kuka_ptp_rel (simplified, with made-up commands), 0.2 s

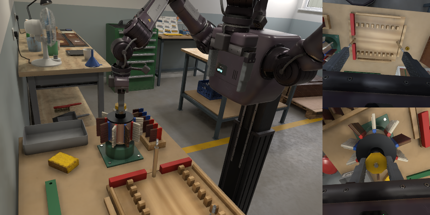R joints 134 7 -145 90 -41 43 -172, 540 -95 218, 0 0 -100, 29 96 0, 40. L joints -3 146 35 115 -78 60 143, 375 240 423, 0 0 -100, 0 100 0, 110. Torso joints 779. Base. Camera 812 688 609, -45 -79 -43, -89 46 9

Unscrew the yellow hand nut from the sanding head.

R: PTP_REL {A1 0.01, A2 -0.01, A3 -0.01, A4 0.00, A5 0.01, A6 0.03, A7 -0.10}
R: GRIP(50.7)
